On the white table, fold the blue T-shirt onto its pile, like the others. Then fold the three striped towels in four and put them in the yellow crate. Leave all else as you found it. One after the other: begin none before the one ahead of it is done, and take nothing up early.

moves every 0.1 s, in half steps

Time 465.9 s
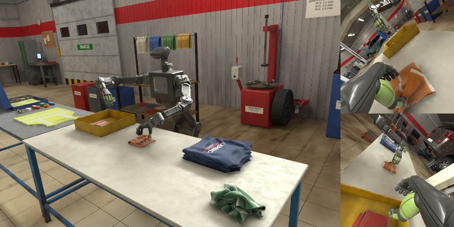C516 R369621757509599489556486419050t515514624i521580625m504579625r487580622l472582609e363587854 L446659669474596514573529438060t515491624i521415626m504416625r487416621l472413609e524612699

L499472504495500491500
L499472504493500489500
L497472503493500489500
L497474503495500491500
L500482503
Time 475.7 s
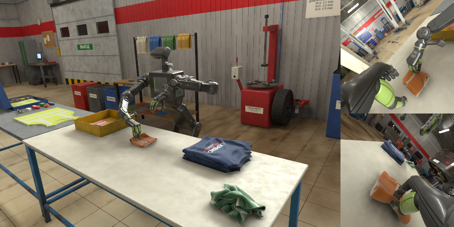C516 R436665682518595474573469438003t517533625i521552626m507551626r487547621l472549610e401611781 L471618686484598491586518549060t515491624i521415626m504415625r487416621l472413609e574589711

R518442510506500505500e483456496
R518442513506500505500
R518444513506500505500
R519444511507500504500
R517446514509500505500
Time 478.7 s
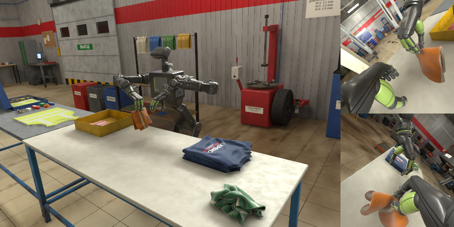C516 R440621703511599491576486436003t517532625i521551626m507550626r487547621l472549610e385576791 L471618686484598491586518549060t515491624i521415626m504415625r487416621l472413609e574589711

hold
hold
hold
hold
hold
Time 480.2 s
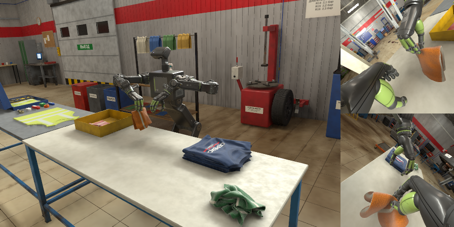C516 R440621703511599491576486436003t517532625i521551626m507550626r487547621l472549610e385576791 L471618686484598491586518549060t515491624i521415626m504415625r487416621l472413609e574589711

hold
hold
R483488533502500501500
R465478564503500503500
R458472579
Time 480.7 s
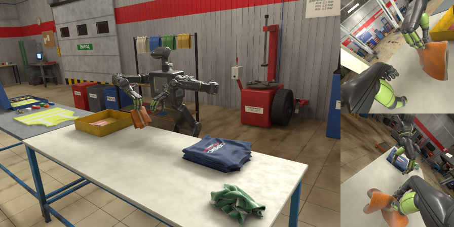C516 R436619709510599492576487436003t517532625i521551626m507550626r487547621l472549610e380574797 L471618686484598491586518549060t515491624i521415626m504415625r487416621l472413609e574589711

R459474578502500501500e459480565
R459476578503500503500
R461476575503500503500
R460476576503500503500
R459476575503500503500e476490566
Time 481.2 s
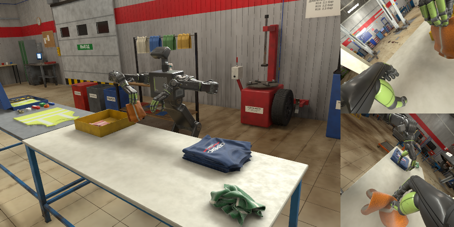C516 R425612730508599493576490436003t517532625i521551626m507550626r487547621l472549610e370570816 L471618686484598491586518549060t515491624i521415626m504415625r487416621l472413609e574588711

R453484573e478496570
R447494570e480506571
R444498568503500500500e482512571
R445498566e487514569
R447498567502498501500e492510566
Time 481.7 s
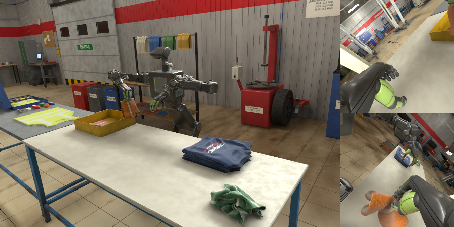C516 R410611748507600495576491435003t517532625i521551626m507550626r487547621l472549610e364572837 L471618686484598491586518549060t515491624i521415626m504415625r487416621l472413609e574589711

R445498566
R447498567502500501500
R445500569
R445500566
R445498566
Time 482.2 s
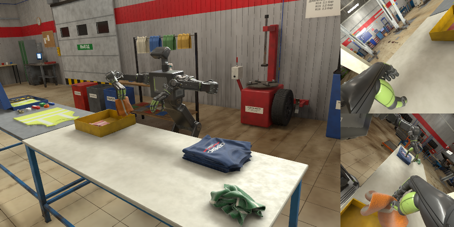C516 R395611766506600495576492435003t517532625i521551626m507550626r487547621l472549610e364576856 L471618686484598491586518549060t515491624i521415626m504415625r487416621l472413609e574589711

R445498566503500503500e511504559
R447498567
R447498567
R445498566
R445498566
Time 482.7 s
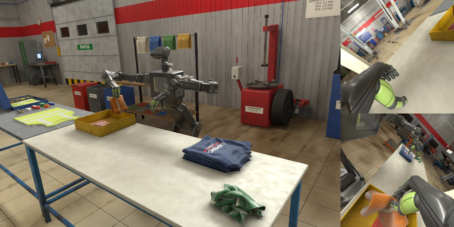C516 R379611784505600496576494435003t517532625i521551626m507550626r487547621l472549610e368579872 L471618686484598491586518549060t515491624i521415626m504415625r487416621l472413609e574589711

R448500563
R450508554503500503500
R452516546
R456520541503498503500
R457520540
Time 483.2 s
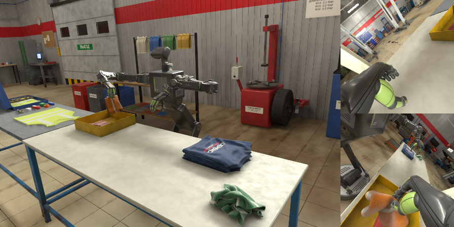C516 R365614799504600497576495435003t517532625i521551626m507550626r487547621l472549610e371582880 L471618686484598491586518549060t515491624i521415626m504415625r487416621l472413609e574589711

R475510524
R494502508
R502498501
R503498500502500501500
hold
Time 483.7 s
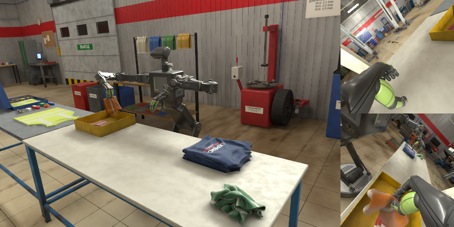C516 R361616802503600498576496436003t517532625i521551626m507550626r487547621l472549610e372583881 L471618686484598491586518549060t515491624i521415626m504415625r487416621l472413609e574589711

hold
R489504514
R467514530500500503500
R456520541502502504500
R453520544
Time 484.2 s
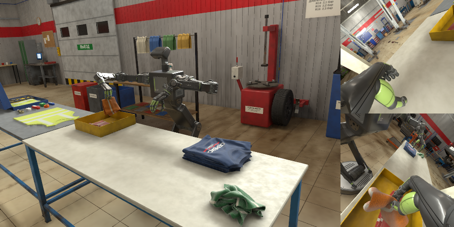C516 R355619807502600499576498435003t517532625i521551626m507550626r487547621l472549610e373583883 L471618686484598491586518549060t515491624i521415626m504415625r487416621l472413609e574589711

R454520543503500503500
R454520540
R469528528503500503500
R487538513503500505500
R498544506
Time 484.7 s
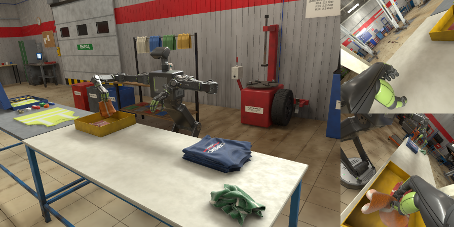C516 R345627816499600501576501435003t517532625i521550626m507550626r487547621l472549610e373585884 L471618686484598491586518549060t515491624i521415626m504415625r487416621l472413609e574589711

R500546503503500503500
R502546501505500504500
R500546500503500505500e499500502
R505540497503500505500e499498502
R516530487503500505500e499500502
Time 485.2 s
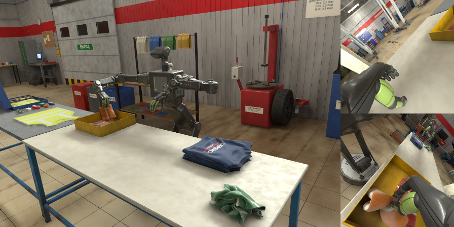C516 R345640816496600504576506435003t517532625i521550626m507550626r487547621l472549610e373585884 L471618686484598491586518549060t515491624i521415626m504415625r487416621l472413609e574588711

R523526482505500507500e497504500 L503500500501498498500
R524524484505500507500e497504497
R524524484505500507500e497502497 L502498501500500500500
R523524482505500507500e497502495
R524522481503500505500e495502493
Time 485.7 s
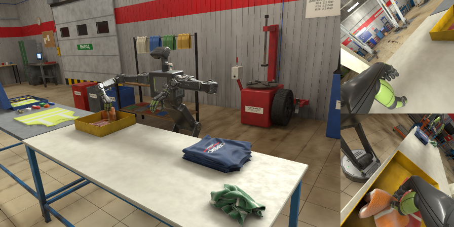C516 R350648811490599509576513436003t517532625i521550626m507550626r487547621l472549610e373586883 L471618686485599491585517549060t515491624i521415626m504415625r487416621l472413609e574589711

R527520480505500507500e495502491
R528518479505500507500e493500489
R529518477506500505500
R528516476505500507500
R528518479505500507500
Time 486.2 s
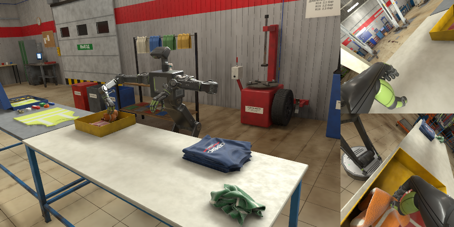C516 R357654805484598514575521437003t517532625i521550625m507549626r487547621l472549610e371587880 L471618686485599491585517549060t515491624i521415626m504415625r487416621l472413609e574589711

R528518479503500505500
R528518479503500505500
R520512485505500504500
hold
hold
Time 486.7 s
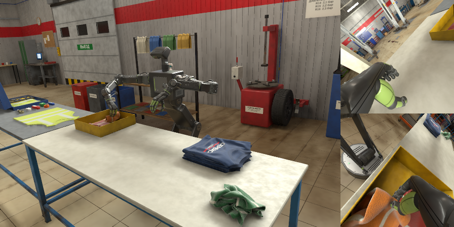C516 R362658800481597517574526438003t517531625i521550625m507549625r487547621l472549610e369587876 L471618686485599491585517549060t515491624i521415626m504415625r487416621l472413609e574589711

hold
R509502495500500503500
R517510486503500505500
R521512481505500507500
R519512480506500508500
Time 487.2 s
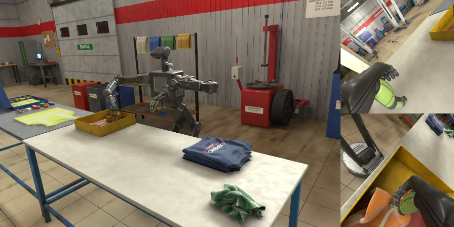C516 R365660798478596519573529438003t517531625i521549625m507549625r487547621l472549610e368588873 L471618686485599491585517549060t515491624i521415626m504415625r487416621l472413609e574589711

R521512481505500507500
R521514481505500507500
R520514483505500507500
R520512483505500507500
R521514481505500507500e491498467
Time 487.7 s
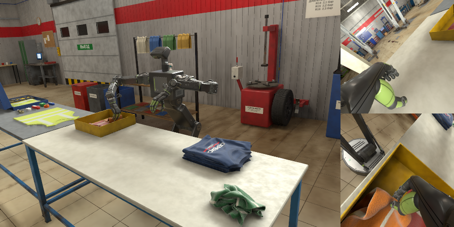C516 R370664793472593524571537440003t517531625i521549625m507549625r487547621l472549610e366589866 L471618686485599491585517549060t515491624i521415626m504415625r487416621l472413609e574589711

R521516481505500507500e491496464
R521518481506500508500
R521518484508500506500
R513508490
R505502497
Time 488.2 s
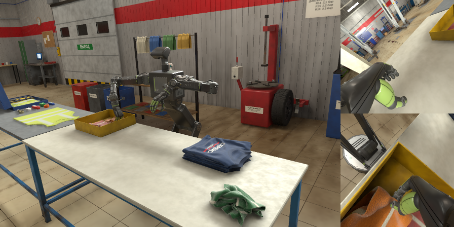C516 R375668788467590529569544442003t517531625i521549625m507549625r487547621l472549610e364589857 L471618686485599492585517549060t515491624i521415626m504415625r487416621l472413609e574589711

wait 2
R500498503
L502498501
hold
R502500501
hold
